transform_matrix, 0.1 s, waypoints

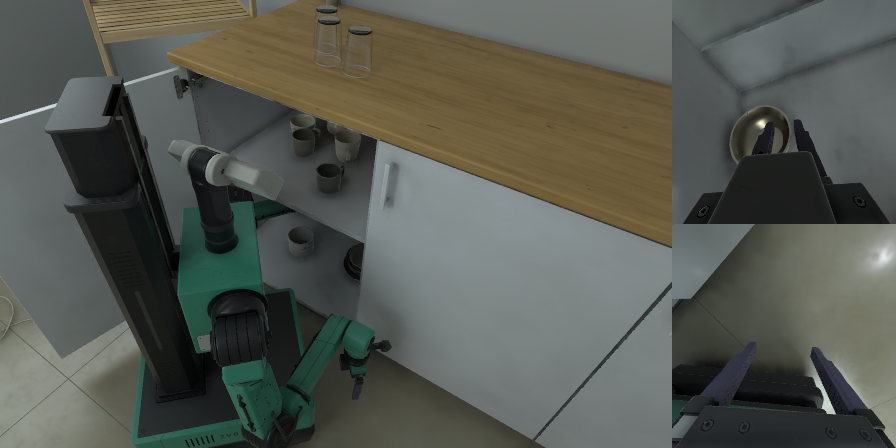R 341 -97 156, -2 3 -100, 0 -100 -3, 80. L 358 675 197, 52 53 -67, 59 -79 -18, 28. Camera 121 -669 1326, 18 71 -68, 98 -21 4
right matrix: 1.000 0.000 -0.016 0.341 0.001 -1.000 0.028 -0.097 -0.016 -0.028 -0.999 0.156; gripper: 0.080
left matrix: 0.625 0.585 0.517 0.358 0.301 -0.792 0.532 0.675 0.720 -0.176 -0.671 0.197; gripper: 0.028

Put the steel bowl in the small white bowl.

right matrix: 1.000 0.001 -0.015 0.341 0.001 -1.000 0.028 -0.097 -0.015 -0.028 -0.999 0.156
left matrix: 0.631 0.587 0.508 0.360 0.308 -0.790 0.530 0.678 0.712 -0.178 -0.679 0.182
